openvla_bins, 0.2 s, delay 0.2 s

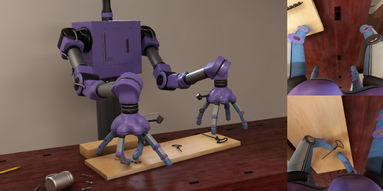R -42 235 1333, 3 98 18, -50 17 -85, 28, tips 0 -24 163, 145 0 158, 0 24 163, -146 0 157. L 362 133 1744, 6 97 23, -87 -6 48, 195, tips 0 110 179, 110 0 178, 0 -110 179, -110 0 179. Camera 490, -3 -98 -18

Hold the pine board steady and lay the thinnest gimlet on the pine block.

128 128 128 128 128 128 37 128 128 128 128 128 128 128 128 128 128 128 128 128 127 128 128 128 128 255 128 128 128 128 128 129 128 128 128 128 128 128
